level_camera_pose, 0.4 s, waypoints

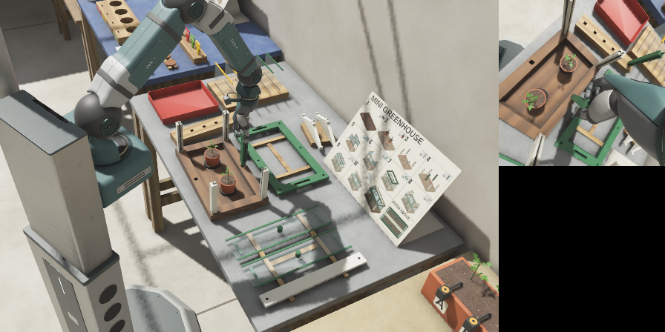R 40 1079 1278, 24 80 -55, -32 60 73, 6, tips 16 48 120, 23 67 93, 4 72 98. Base. Camera 1233, 3 68 73, 100 -5 0
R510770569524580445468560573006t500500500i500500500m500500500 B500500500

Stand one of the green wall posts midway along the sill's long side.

R510772569524580445468560573000t500509496i500499501m500499500 B500500501
